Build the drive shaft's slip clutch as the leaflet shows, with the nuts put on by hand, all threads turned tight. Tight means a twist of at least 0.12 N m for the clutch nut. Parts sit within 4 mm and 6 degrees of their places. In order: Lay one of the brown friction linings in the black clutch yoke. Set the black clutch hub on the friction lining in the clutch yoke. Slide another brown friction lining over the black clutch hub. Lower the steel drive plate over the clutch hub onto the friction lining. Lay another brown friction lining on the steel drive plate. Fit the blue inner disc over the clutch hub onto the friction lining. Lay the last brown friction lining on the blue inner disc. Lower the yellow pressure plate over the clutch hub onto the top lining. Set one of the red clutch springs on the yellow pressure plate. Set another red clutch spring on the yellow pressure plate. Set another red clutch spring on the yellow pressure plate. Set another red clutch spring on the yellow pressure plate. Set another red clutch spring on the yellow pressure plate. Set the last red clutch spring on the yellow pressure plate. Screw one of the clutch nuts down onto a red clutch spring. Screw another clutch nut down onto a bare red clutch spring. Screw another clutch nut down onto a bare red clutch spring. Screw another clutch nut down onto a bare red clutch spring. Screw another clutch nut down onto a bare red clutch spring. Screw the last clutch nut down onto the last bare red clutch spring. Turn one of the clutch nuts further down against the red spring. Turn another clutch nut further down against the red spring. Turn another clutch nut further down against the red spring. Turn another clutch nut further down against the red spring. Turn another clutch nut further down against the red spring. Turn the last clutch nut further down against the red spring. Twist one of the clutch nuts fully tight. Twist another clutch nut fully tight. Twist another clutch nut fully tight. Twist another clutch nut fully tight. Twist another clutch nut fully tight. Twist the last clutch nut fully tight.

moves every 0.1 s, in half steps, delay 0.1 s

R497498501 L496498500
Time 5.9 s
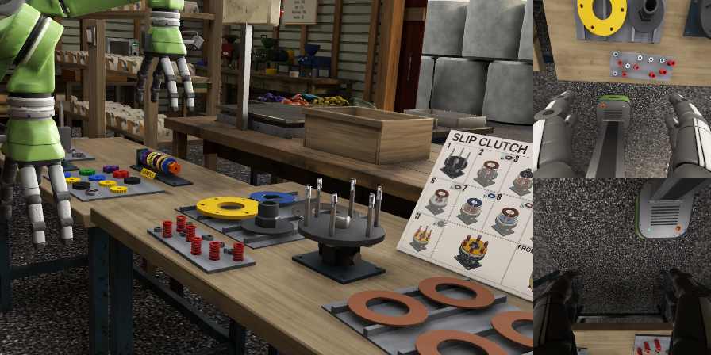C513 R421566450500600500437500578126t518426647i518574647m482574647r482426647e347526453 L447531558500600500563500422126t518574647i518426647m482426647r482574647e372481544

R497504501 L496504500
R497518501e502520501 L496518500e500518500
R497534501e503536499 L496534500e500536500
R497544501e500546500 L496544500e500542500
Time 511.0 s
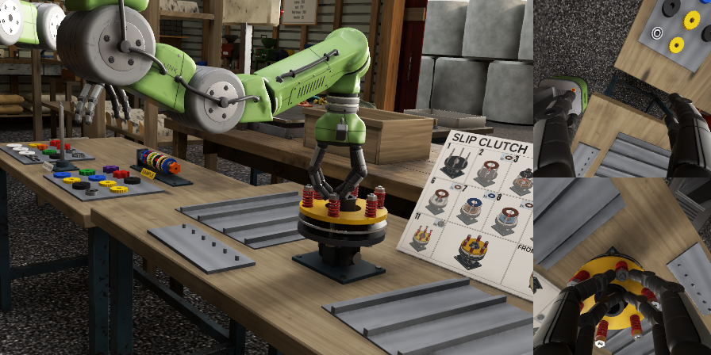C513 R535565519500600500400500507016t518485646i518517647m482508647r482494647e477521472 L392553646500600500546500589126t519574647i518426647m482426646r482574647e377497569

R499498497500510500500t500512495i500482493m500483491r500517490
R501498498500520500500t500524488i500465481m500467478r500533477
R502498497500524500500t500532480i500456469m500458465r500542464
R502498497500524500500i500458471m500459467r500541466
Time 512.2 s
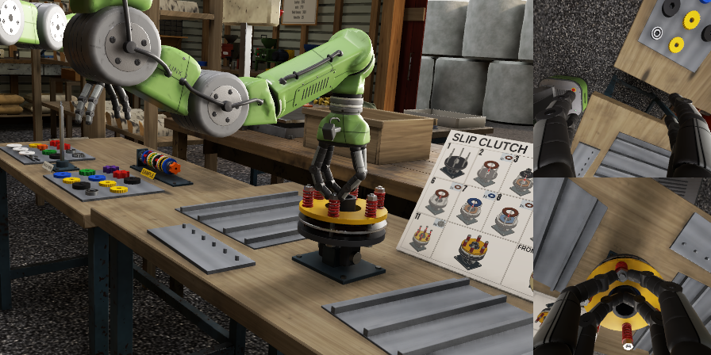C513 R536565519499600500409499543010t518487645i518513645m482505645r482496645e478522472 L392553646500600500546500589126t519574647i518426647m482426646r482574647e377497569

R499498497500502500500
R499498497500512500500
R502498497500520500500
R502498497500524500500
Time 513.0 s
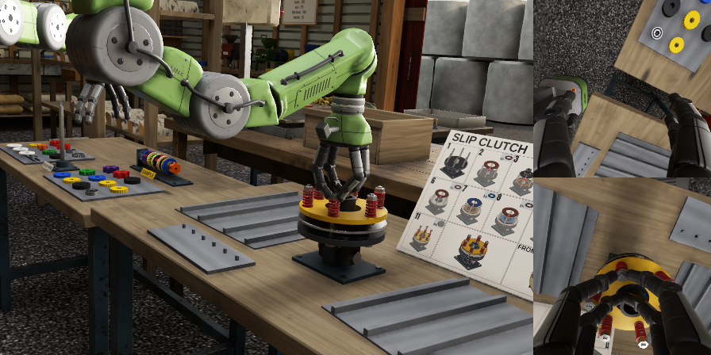C513 R537565518499600500423499564010t518487645i518513645m482505645r482496645e479523472 L392553646500600500546500589126t519574647i518426647m482426646r482574647e377497569

R502498497500524500500
R499498497500516500500
R499498497
hold
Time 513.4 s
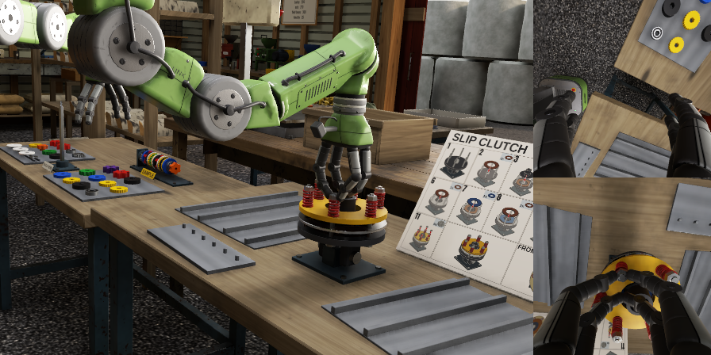C513 R538565518499600500432499574010t517487645i518513645m482505645r482496645e479523472 L392553646500600500546500589126t519574647i518426647m482426646r482574647e377497569

hold
Ri499458471
Ri499458471
Ri499458471
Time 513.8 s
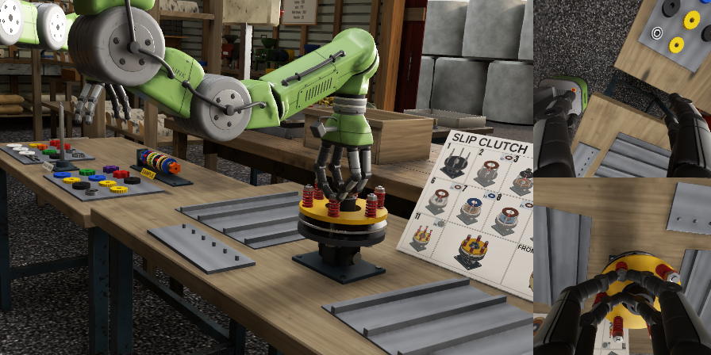C513 R538565518499600500432499574010t517487645i518513645m482505645r482496645e479523472 L392553646500600500546500589126t519574647i518426647m482426646r482574647e377497569

Rt502530482i499458471
R499498497500510500500i498458471
R502498497500520500500i498458471
R500498496498524499500i498458471
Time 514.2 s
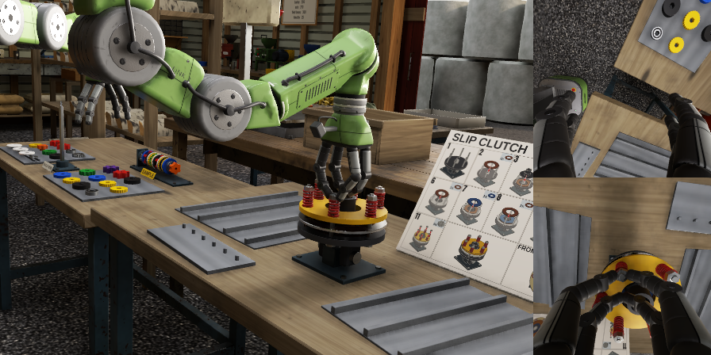C513 R538565518499600500436499577010t518487645i518513645m482505645r482496645e479524472 L392553646500600500546500589126t519574647i518426647m482426646r482574647e377497569

R500498496499524497500t500530482i498458471
R500498496501524498500i498458471
R500498496500522500500i498458471
R500498496500514500500i498458471
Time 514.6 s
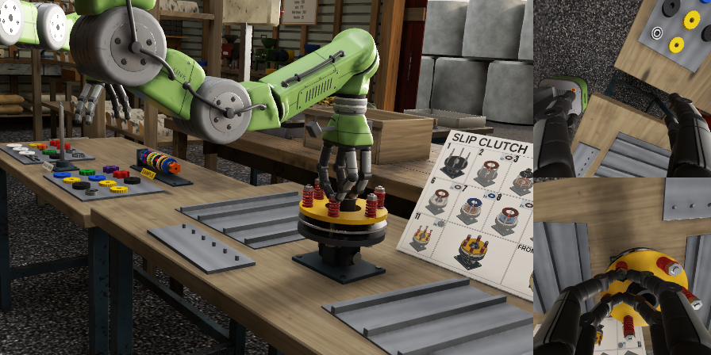C513 R538565517500600500450500586010t518487645i518513645m482505645r482496645e479524472 L392553646500600500546500589126t519574647i518426647m482426646r482574647e377497569

Ri498458471
Ri498458471
Ri498458471
Ri498458471
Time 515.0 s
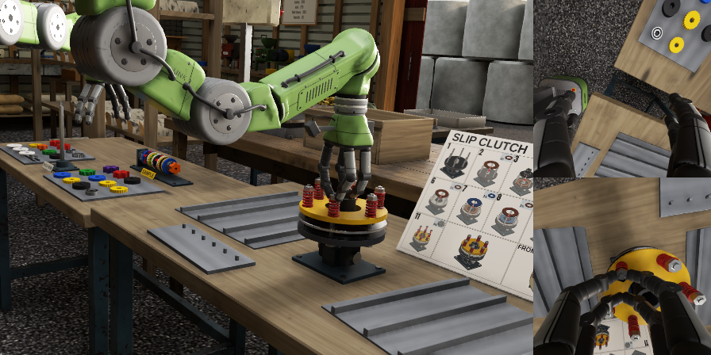C513 R538565517500600500453500588010t518487645i518513645m482505645r482496645e479525472 L392553646500600500546500589126t519574647i518426647m482426646r482574647e377497569

Ri498458471
Ri498458471
R501498498500504500500i498458471
R501498498500512500500i498458471
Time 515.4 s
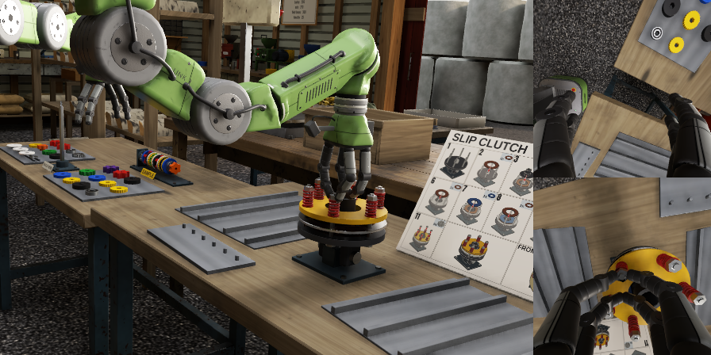C513 R538565517500600500453500588010t518487645i518513645m482505645r482496645e479525472 L392553646500600500546500589126t519574647i518426647m482426646r482574647e377497569

R500498496500518500500i498458471
R500498496500522500500i498458471
R500498496500522500500i498458470
R500498496500522500500i498458470
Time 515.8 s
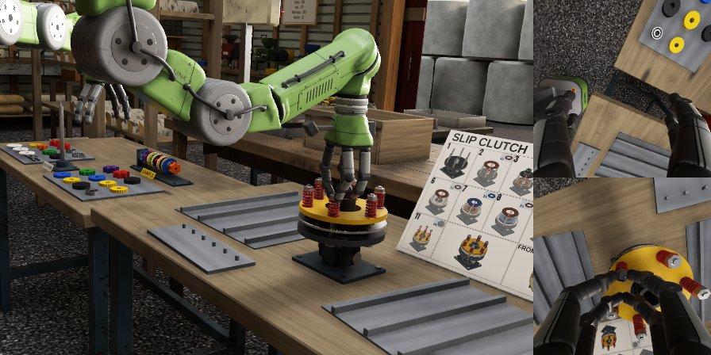C513 R539565516500600500465500594010t518487645i518513645m482505645r482496645e479525472 L392553646500600500546500589126t519574647i518426647m482426646r482574647e377497569

R500498496500522500500i498458471
Ri498458471
Ri498458471
R501498498i497458470
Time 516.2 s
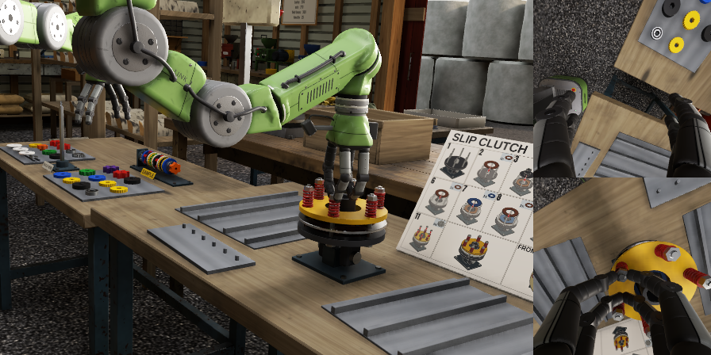C513 R539565516500600500475500597010t517487645i518513645m482505645r482496645e479526472 L392553646500600500546500589126t519574647i518426647m482426646r482574647e377497569

Ri497458470
Rt502530482i497458470
Ri497458470
R501498498500502500500i497458470
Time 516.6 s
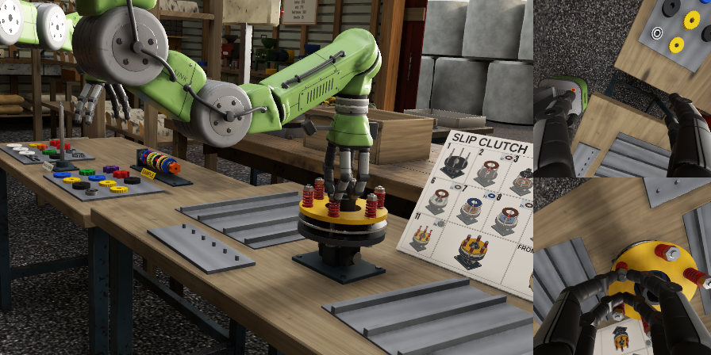C513 R539565516500600500475500597010t518487645i518513645m482505645r482496645e480525472 L392553646500600500546500589126t519574647i518426647m482426646r482574647e377497569

Rt501528484i498461474m500462471r500538471
Rt500513494i498480491m500481489r500519489
R499498497500500500500t499500500i500499500m500499500r500501500
R501498498500498500500t500499500i500501500m500501500r500499500
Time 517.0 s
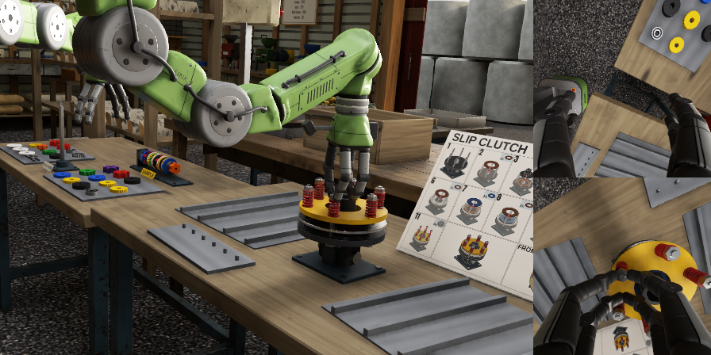C513 R539565516500600500475500597011t518487645i518514646m482506646r482496645e480525472 L392553646500600500546500589126t519574647i518426647m482426646r482574647e377497569

R501500498500496500500t500499500i500501500m500501500r500499500
R498500499500494500500t501499499i500501499m500501499r500499499
R498498499500494500500t500497499i500503499m500503499r500497499
R498494499500494500500t501493500i500506500m500510500r500489500
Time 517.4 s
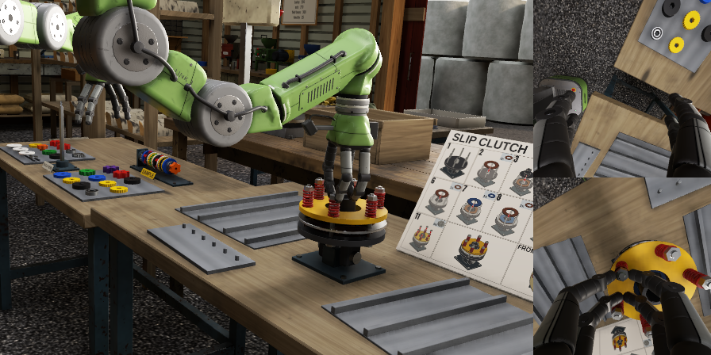C513 R539565516500600500472500596016t518484645i518516646m482508646r482493646e480525472 L392553646500600500546500589126t519574647i518426647m482426646r482574647e377497569

R498488499m500510501r500488501
R498476503500494500500t501497501i500502501r500490501
R496462511500490500500t500501501i500499501m500504501
R492466539500472500500t500502501
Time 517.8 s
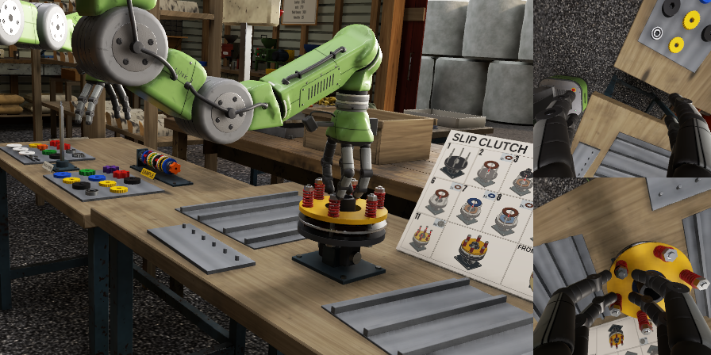C513 R539561517500600500467500595027t519478646i518521646m482518646r482482646e480522473 L392553646500600500546500589126t519574647i518426647m482426646r482574647e377497569

R485482570500450500500m500502500r500499500
R484494590500438500500
R481498595502436501500m500501500
R482502593502436501500
